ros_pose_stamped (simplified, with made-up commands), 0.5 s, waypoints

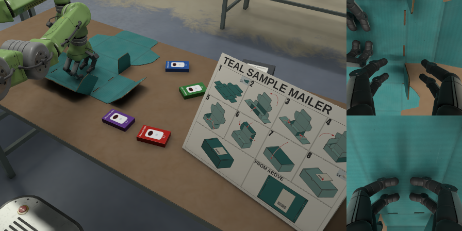R 531 14 784, 1 16 -99, -100 2 0, 21, tips 18 -18 130, 18 19 130, -18 18 131, -18 -18 131. L 604 120 836, -1 0 -100, 2 100 0, 72, tips 18 44 147, 18 -44 147, -18 -44 147, -18 44 147. Base. Camera -156 -833 1494, 63 39 -67, 53 -85 0
right_pose: {position: {x: 0.5313, y: 0.0143, z: 0.7837}, orientation: {x: -0.699, y: 0.710, z: 0.057, w: 0.060}}
right_gripper: {position: 0.0205}
right_thumb: {thumb_x: 0.0184, thumb_y: -0.0176, thumb_z: 0.1304}
right_index: {index_x: 0.0184, index_y: 0.0189, index_z: 0.1304}
right_middle: {middle_x: -0.0184, middle_y: 0.0178, middle_z: 0.1307}
right_ring: {ring_x: -0.0184, ring_y: -0.0180, ring_z: 0.1307}
left_pose: {position: {x: 0.6041, y: 0.1198, z: 0.8364}, orientation: {x: -0.012, y: -1.000, z: 0.001, w: 0.005}}
left_gripper: {position: 0.0725}
left_thumb: {thumb_x: 0.0182, thumb_y: 0.0440, thumb_z: 0.1465}
left_index: {index_x: 0.0184, index_y: -0.0444, index_z: 0.1468}
left_middle: {middle_x: -0.0184, middle_y: -0.0440, middle_z: 0.1465}
left_ring: {ring_x: -0.0184, ring_y: 0.0440, ring_z: 0.1466}
base: {forward: 0.0000, left: 0.0000, turn_left: 0.000}

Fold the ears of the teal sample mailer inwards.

right_pose: {position: {x: 0.5285, y: 0.0126, z: 0.7715}, orientation: {x: -0.698, y: 0.711, z: 0.062, w: 0.061}}
right_gripper: {position: 0.0344}
right_thumb: {thumb_x: 0.0184, thumb_y: -0.0196, thumb_z: 0.1314}
right_index: {index_x: 0.0184, index_y: 0.0302, index_z: 0.1394}
right_middle: {middle_x: -0.0184, middle_y: 0.0179, middle_z: 0.1307}
left_pose: {position: {x: 0.6368, y: 0.1243, z: 0.8397}, orientation: {x: -0.012, y: -1.000, z: 0.001, w: 0.001}}
left_gripper: {position: 0.0724}
left_thumb: {thumb_x: 0.0183, thumb_y: 0.0446, thumb_z: 0.1463}
left_index: {index_x: 0.0184, index_y: -0.0445, index_z: 0.1469}
left_middle: {middle_x: -0.0184, middle_y: -0.0437, middle_z: 0.1464}
left_ring: {ring_x: -0.0184, ring_y: 0.0438, ring_z: 0.1466}
base: {forward: 0.0000, left: -0.0001, turn_left: 0.000}
